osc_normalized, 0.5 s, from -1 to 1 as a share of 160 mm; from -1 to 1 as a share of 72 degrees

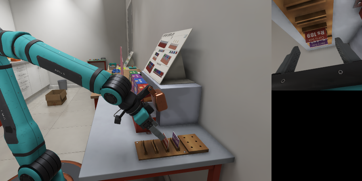R 603 -30 85, 64 14 -76, -22 98 0, 79. Camera 563 -544 399, -8 95 -29, 100 7 -2

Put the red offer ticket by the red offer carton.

[0.151, 0.031, -0.182, 0.000, 0.000, 0.000, -0.44]
